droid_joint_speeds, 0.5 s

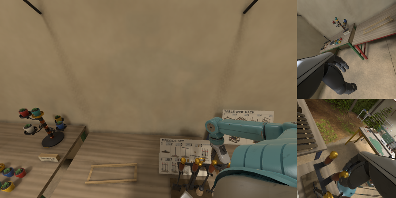R joints -47 69 17 91 79 -84 -168, 127 -566 1075, 17 -6 -98, -92 34 -18, 20, tips 15 29 124, 21 64 125, 4 64 126. L joints -63 33 12 104 48 -8 -13, 95 420 983, 0 0 -100, -100 0 0, 49, tips 15 -15 124, 21 -79 126, 4 -79 125. Torso joints 626. Base. Head -41 33. Camera 80 -58 1705, 64 -55 -54, -65 -76 0

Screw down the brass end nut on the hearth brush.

[0.08, -0.31, 0.31, -0.25, 0.34, 0.00, 1.02, 0.95, 0.000, -0.004, 0.002, 0.000, -0.002, -0.001, 0.000, -0.002, -0.001, 0.00, 0.00, 0.00, 0.00, 0.00, 0.00, 0.00, 0.49, 0.000, 0.000, 0.000, 0.000, 0.000, 0.000, 0.000, 0.000, 0.000, 0.000, 0.000, 0.000, 0.000, 0.00, 0.00]
